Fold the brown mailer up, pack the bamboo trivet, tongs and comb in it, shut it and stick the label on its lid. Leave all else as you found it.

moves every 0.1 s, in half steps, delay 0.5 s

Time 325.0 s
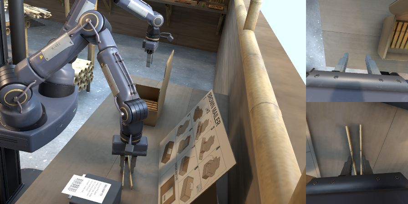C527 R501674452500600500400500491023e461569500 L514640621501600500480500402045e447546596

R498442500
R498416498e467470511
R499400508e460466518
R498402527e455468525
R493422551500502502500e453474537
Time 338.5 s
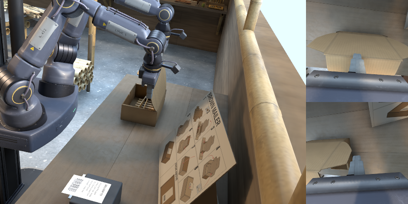C527 R514632513504598521480521404000e437553510 L520621567501600500481500402000e444544577

L571452542
L561468570496500501500
L550480584492500499500
L533492592490500499500
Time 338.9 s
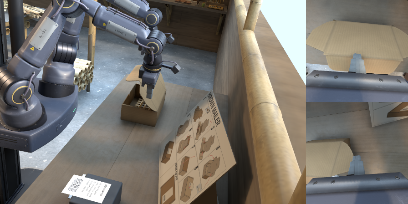C527 R514632513504598521480521404000e437553510 L511626569501600500481500402000e438542582

L524500598490500501500e537520531
L518504598488500502500e539524531
L518508598488500502500e542528536
L515522591488500502500
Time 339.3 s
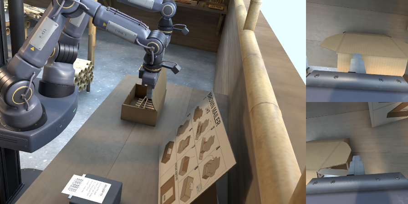C527 R514632513504598521480521404000e437552510 L525616576500600499481499402000e448546580

L513540577490500501500
L505568538490500501500
L498580498490500501500
L496554484494500501500
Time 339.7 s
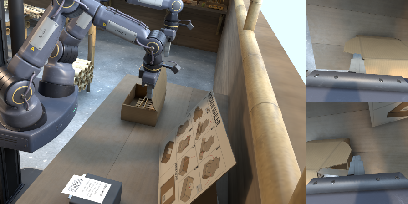C527 R514632513504598521480521404000e437552510 L532616596499600491481491402000e455550587

L497518492
hold
hold
L498498498
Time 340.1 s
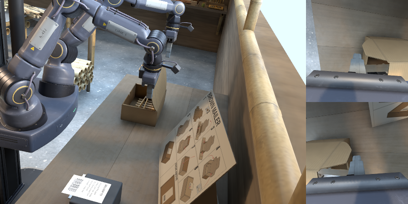C527 R514632513504598521480521404000e437552510 L535625611497598483481483403000e463556595

hold
R499498504 L497498492
R500498514 L494498485
R501498520 L493498479
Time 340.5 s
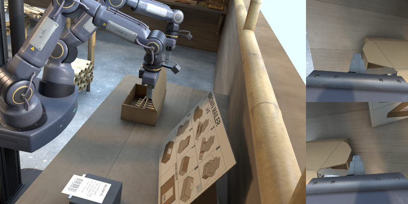C527 R514632513504598521480521404000e437552510 L534632610497598480481480404000e464557595

R501500520 L493498479
R496500517 L490500483
R489502510 L485502492
R481504509 L479504495
R477504511 L477504493
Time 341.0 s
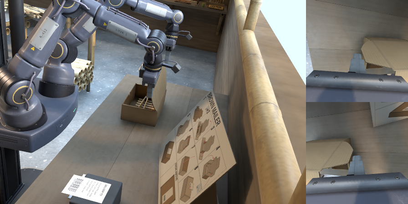C527 R515632515504598521480521404000e437553511 L534632608497598480481480404000e464556595

R478504513 L475504492
R478506515 L472504490
R475506522 L468506486
R472508528 L463508481
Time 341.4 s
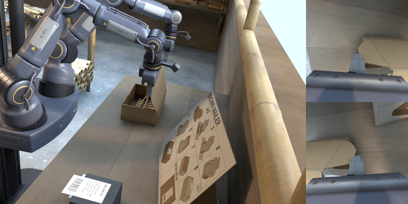C527 R514632517504598520480521404000e437553512 L532633606497598481481481404000e462555594

R473508534 L462508473
R473506538 L461506469
R478506544e481502523 L464506463
R485504549 L468506458
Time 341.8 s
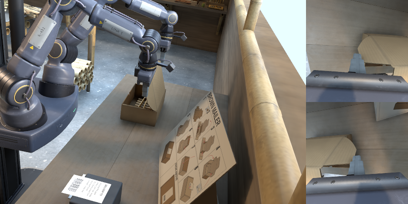C527 R509634519504598520480520404000e433551513 L527634606497598481481481404000e458552594

R491504548 L471506456
R496504545 L477506455
R489514534 L475514465
R473532522 L466530487e490494497
